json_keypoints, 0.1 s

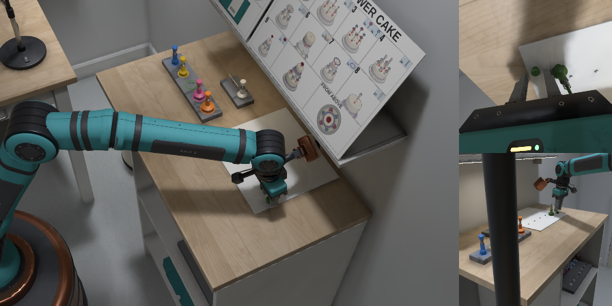R 819 -382 36, 14 0 -99, 4 100 0, 32. Camera 226 -1099 1415, 33 52 -79, 87 -48 4
{"arm": {"points": [802.5, -381.2, 154.6, 818.1, -407.8, 35.7, 820.3, -355.6, 35.8]}}

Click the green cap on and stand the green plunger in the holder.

{"arm": {"points": [802.7, -381.3, 144.9, 818.3, -407.8, 26.0, 820.5, -355.7, 26.1]}}
